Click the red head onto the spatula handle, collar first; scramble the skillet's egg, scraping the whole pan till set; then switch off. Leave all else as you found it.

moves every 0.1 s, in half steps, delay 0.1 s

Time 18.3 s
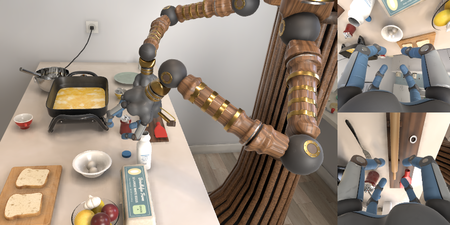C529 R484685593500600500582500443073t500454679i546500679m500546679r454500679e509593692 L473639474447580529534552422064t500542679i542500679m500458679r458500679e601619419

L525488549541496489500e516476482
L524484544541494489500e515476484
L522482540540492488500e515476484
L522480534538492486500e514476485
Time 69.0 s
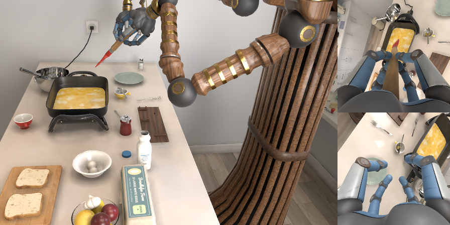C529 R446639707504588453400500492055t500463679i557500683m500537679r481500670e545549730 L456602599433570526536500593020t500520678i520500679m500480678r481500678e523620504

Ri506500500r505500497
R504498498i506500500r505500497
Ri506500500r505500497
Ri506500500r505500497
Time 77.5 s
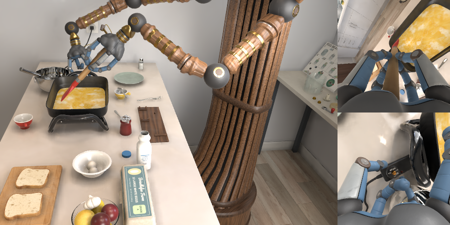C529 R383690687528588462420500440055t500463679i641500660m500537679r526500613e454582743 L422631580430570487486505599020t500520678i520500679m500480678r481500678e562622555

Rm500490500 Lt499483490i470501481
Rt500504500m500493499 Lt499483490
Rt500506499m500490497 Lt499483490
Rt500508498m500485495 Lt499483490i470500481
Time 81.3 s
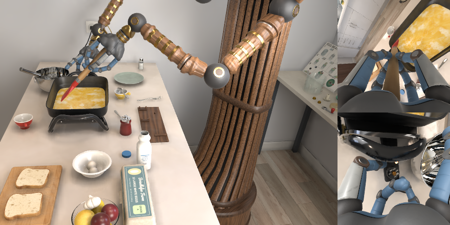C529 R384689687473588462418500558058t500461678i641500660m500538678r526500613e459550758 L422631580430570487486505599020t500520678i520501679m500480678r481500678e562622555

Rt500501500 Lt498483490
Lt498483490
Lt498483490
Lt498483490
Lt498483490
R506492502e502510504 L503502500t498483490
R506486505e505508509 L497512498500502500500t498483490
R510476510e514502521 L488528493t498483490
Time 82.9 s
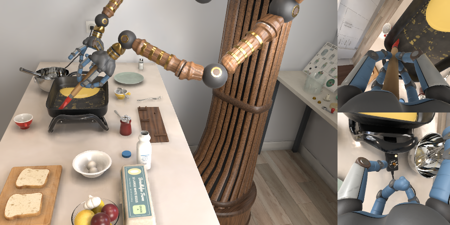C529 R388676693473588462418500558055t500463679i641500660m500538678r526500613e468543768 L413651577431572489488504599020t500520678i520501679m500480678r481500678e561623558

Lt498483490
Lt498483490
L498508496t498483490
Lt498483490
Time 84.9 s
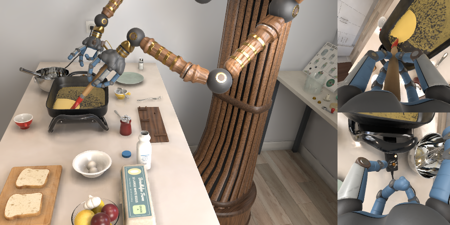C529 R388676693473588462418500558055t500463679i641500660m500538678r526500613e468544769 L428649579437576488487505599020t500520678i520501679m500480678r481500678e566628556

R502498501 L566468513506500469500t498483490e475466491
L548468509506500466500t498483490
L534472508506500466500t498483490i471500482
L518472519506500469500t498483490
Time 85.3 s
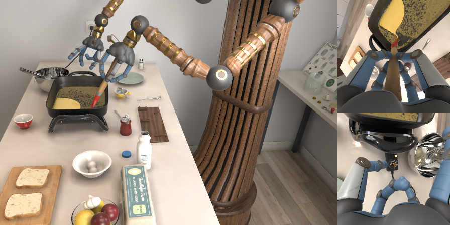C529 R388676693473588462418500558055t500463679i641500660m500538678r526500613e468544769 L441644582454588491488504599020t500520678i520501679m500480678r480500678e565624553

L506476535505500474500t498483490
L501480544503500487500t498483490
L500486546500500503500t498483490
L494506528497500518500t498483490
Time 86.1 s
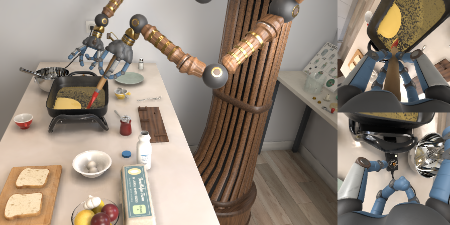C529 R388676693473588462418500558055t500463679i641500660m500538678r526500613e468544769 L435646591447584490487504599020t500520678i520501679m500480678r480500678e561623558

L411530485495500526500t498483490e487496517
L411520485497502520500t498483490e469478517
L419514483496502515500t498483490e464472518
L436508501497500510500t498483490
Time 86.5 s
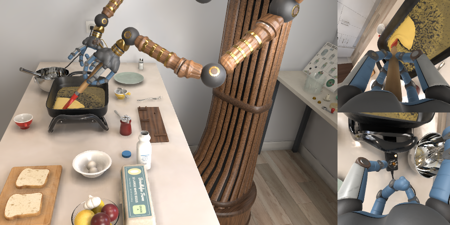C529 R387676693473588462418500558055t500463679i641500660m500538678r526500613e468544769 L415652588433574487487505599020t500520678i520501679m500480678r480500678e559624561

L457502523500500507500t498483490
L487498540t498483490m501528482
L513494548500500500500t498483490
L544490539501500496500t498484491i473500484m501526484r527499483
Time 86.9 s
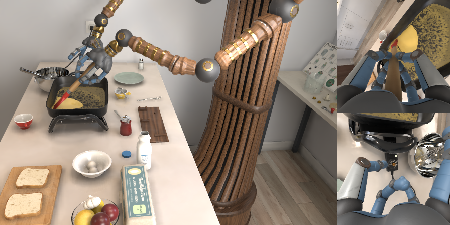C529 R387676693473588462418500558055t500463679i641500660m500538678r526500613e468544769 L408653593431571486486505599020t500521678i520501679m500481678r480500678e554621567

L570486524502500491500t498488494i479500489m501520489r521499488e520516487
L589480515503500487500t498486492i476500486m501522487r524499486e524514478
L597474514503500482500t498484491i474500484m501525485r526499484e521510483
L590470514505500474500t498482489i471500481m501528482r529499481e500492490
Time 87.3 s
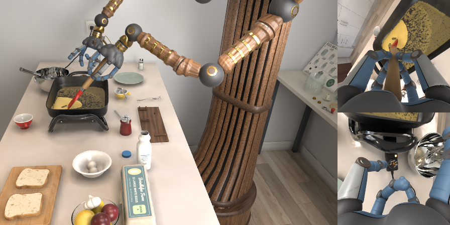C529 R388676693473588462418500558055t500463679i641500660m500538678r526500613e468544769 L424650599436576487487505599021t500521678i521501679m500480678r480500678e558625565

L575464514507500465500t498482489e474468495
L553462510508500460500t498482489i471500482
L535464507508500460500t498482489
L515470517507500465500t498483489
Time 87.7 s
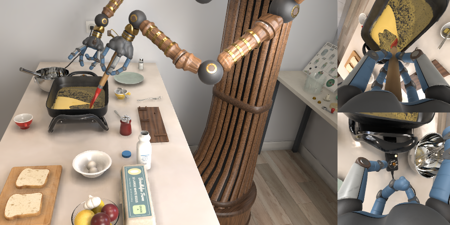C529 R388676693473588462418500558055t500463679i641500660m500538678r526500613e468544769 L438643602457590492488503599020t500520678i520501679m500480678r480500678e556622563

L497478533505500474500t498483489
L494486544502500491500t498482489
L501490544498500509500t498482490
L505494529497500513500t498482490
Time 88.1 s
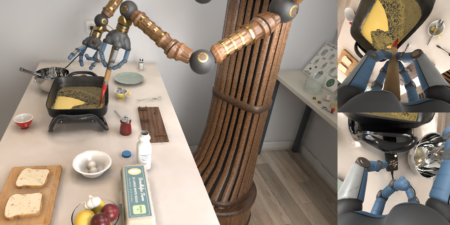C529 R387677693473588462418500558055t500463679i641500660m500538678r526500613e468544769 L438640609469595494488502599020t500520678i520501679m500481678r481500678e547612569

Lt498482490
L506496499t498482489
Lt498482489
Lt498482490
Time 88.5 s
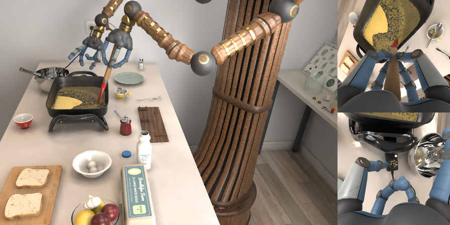C529 R388676693473588462418500558055t500463679i641500660m500538678r526500613e468544769 L439639612464593493488503599020t500520678i520501679m500481678r481500678e548615569

L502498501t498482490
Lt498482490
Lt498482489
L506496499t498482489
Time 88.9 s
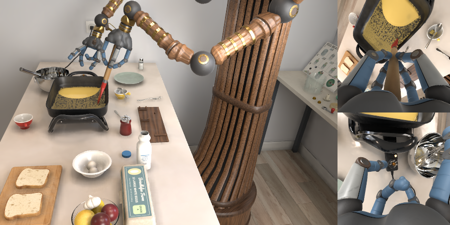C529 R387676693473588462418500558055t500463679i641500660m500538678r526500613e468544769 L438640612465593493488503599020t500520678i520501679m500481678r481500678e548615570

L501500498500500503500t498482490
L491516495499502514500t498482490e513514493
L476532495495506526500t498482490e527530488
L459540491494504534500t498482490e532538494
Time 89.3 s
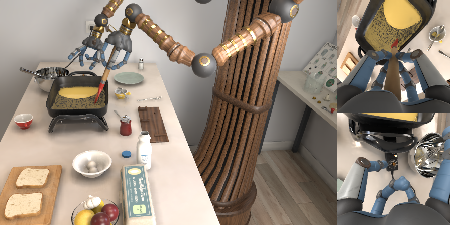C529 R387676693473588462418500558055t500463679i641500660m500538678r526500613e468544769 L436642611458591493489503599020t500520678i520501679m500481678r481500678e549616568

L443540489495502536500t498482490e525534504
L424536484494500531500t498482490e503514512
L411528482495500524500t498482490e481490521
L411518482497500518500t498482490i472500483e469476524
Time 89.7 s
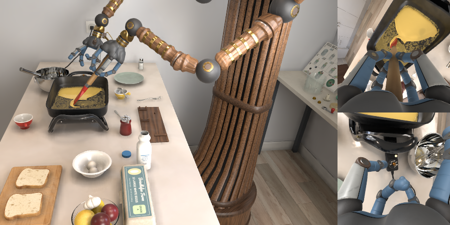C529 R388676693473588462418500558055t500463679i641500660m500538678r526500613e468544769 L420650609439578490489505599020t500520678i520501679m500481678r480500678e554622568

L423514489499500512500t498482490m500527483e466472527
L443506509498500509500t498482490e467472533
L466500532t498482490
L496496545t498482490m501527483
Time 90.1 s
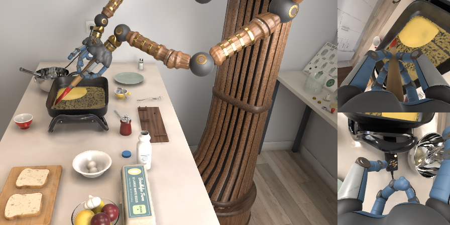C529 R387676693473588462418500558055t500463679i641500660m500538678r526500613e468544769 L404653609433573488489506599020t500520678i520501679m500481678r480500678e547617574

L523494545501502498500t498482489
L553490533502502494500t498482489
L575482520503500490500t498482489e518518486
L592480515504500485500t498482489e517514481
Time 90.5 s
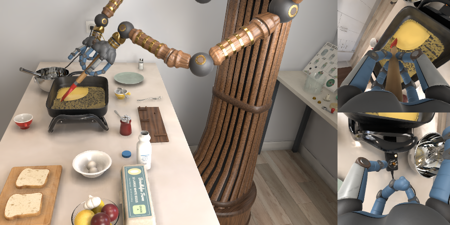C529 R387676693473588462418500558055t500463679i641500660m500538678r526500613e468543769 L411651617435575489489505599020t500520678i520501679m500481678r480500678e548619577

L596474516503500480500t498482489e509504485
L588468517505500471500t498482489e490484497
L569464515506500462500t498482489r530500480e471464508
L547462511508500460500t498482489e455446516
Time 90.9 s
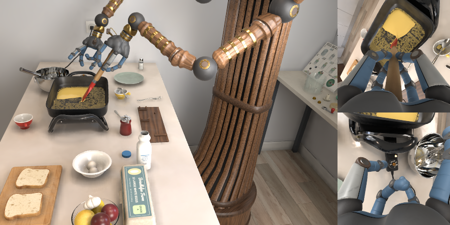C529 R388676693473588462418500558055t500463679i641500660m500538678r526500613e468544769 L431646620448585492490503599020t500520678i520501679m500481678r481500678e551621573

L530466510508500460500t498482489
L509474522506500466500t498482489
L495482536504500475500t498482489
L497488546501500496500t498482489
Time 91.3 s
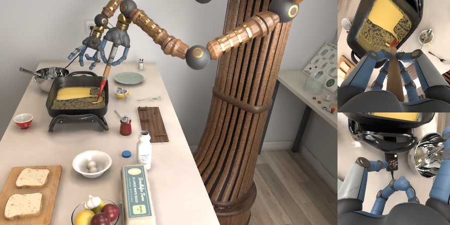C529 R387676693473588462418500558055t500463679i641500660m500538678r526500613e468544769 L435641625471596496491501600020t500520678i520501679m500481678r480500678e542611577

L501496541498500516500t498482489
L494514521495500529500t498482489
L480530500493500535500t498482489
L460540490494500538500t498482489e527538488
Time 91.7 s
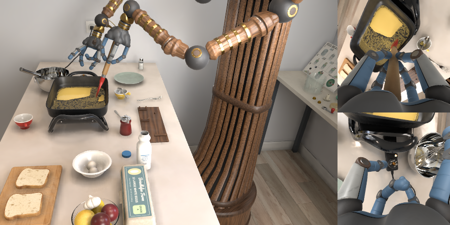C529 R388676693473588462418500558055t500463679i641500660m500538678r526500613e468543769 L433642631459591494490503599020t500520678i520501679m501481678r481500678e542613581

L440542487495500536500t498482489r529500481
L419536483495500529500t498482489
L409528483496500522500t498482489r530500480
L412520483497500518500t498482489e475472526
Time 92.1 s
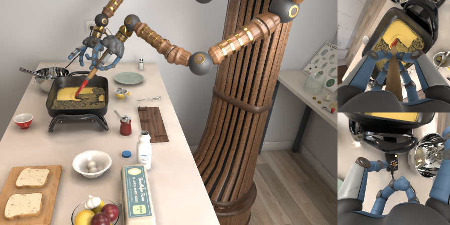C529 R388676693473588462418500558055t500463679i641500660m500538678r526500613e468544769 L417650628439578490489504599020t500520678i520501679m500481678r481500678e546619580

L423512489497500513500t498482489e471466528
L444504507498502509500t498482489e471468538
L465502529t498482489e476474545
L494496544t498482489e482482537
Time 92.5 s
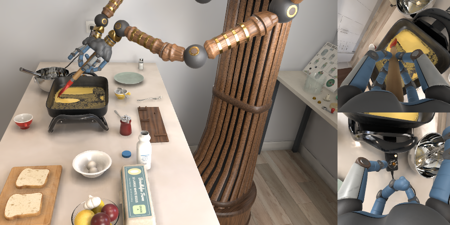C529 R387676693473588462418500558055t500463679i641500660m500538678r526500613e468544769 L401653628433573489489505599020t500520678i520501679m500481678r481500678e541613586

L522492547501500498500t498482489r529500481
L552488535502500494500t498482489
L578486520503500490500t498482489
L593480513504500485500t498482489e517520478
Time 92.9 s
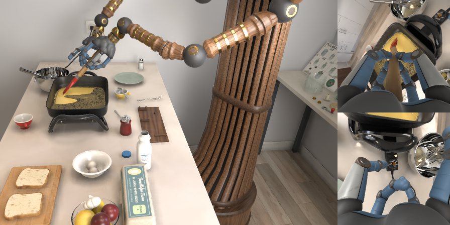C529 R387676693473588462418500558055t500463679i641500660m500538678r526500613e468543769 L407651637435575489489505599020t500521678i520501679m500481678r481500678e540613590

L597474514503500480500t498482489m500526484r530499480e508506483
L586466516505500471500t498482489e491484498
L567462514508500463500t498482489r529500481
L547462511508500460500t498482489i473500483
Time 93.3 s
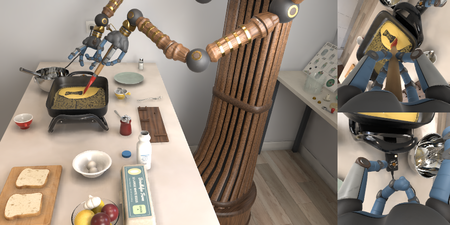C529 R388676693473588462418500558055t500463679i641500660m500538678r526500613e468543769 L427646640448585492490503599020t500520678i520501679m500481678r481500678e544617585

L530468510506500462500t498482490
L511476521505500471500t498482489r530500480
L499484537502500484500t498482489i473500484
L494490544499500502500t498482489
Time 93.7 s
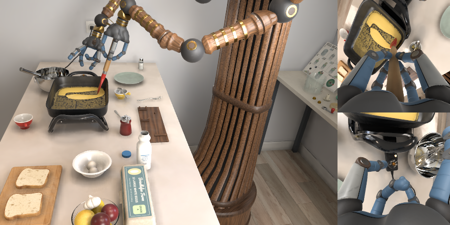C529 R387676693473588462418500558055t500463679i641500660m500538678r526500613e468544769 L432641645469595496491501600020t500521678i520501679m500481678r480500678e537608590

L495494539497500513500t498482489r529499481
L500496523499500512500t498482489
Lt498482489r530500480
Lt498482489
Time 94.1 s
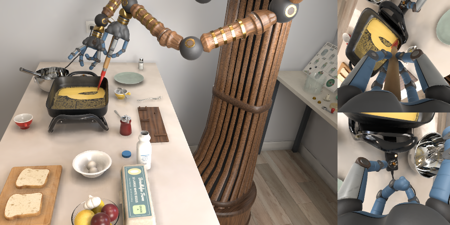C529 R388676693473588462418500558055t500463679i641500660m500538678r526500613e468543769 L430640651464593495491502600020t500520678i520501679m500481678r481500678e536607595

Lt498482489r529500481
Lt498482489
Lt498482489
Lt498482489
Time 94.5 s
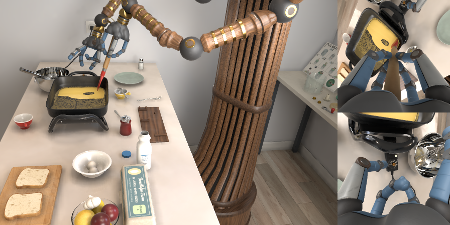C529 R387676693473588462418500558055t500463679i641500660m500538678r526500613e468543769 L430640651464593495491502600020t500520678i520501679m500481678r481500678e536607595

Lt498482489r530500480
Lt498482489
Lt498482489r529500481
Lt498482489
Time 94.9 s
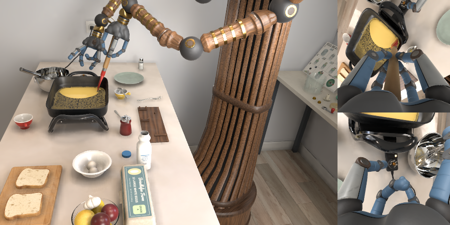C529 R388676693473588462418500558055t500463679i641500660m500538678r526500613e468543769 L430640651464593495491502600020t500520678i520501679m500481678r481500678e536607595

Lt498482489
Lt497482489
L503498500500500503500t497482489r530500480
L492512497497500513500t497482489e505508494
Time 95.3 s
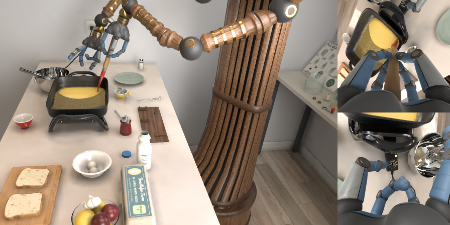C529 R387676693473588462418500558055t500463679i641500660m500538678r526500613e468543769 L430640651463593495491502600020t500520678i520501679m500481678r481500678e536607595

L481528495496500525500t497482489r529500481e515524487
L467536490494500531500t497482489
L453538489494500534500t497482489
L435534486496500528500t497482489r530500480
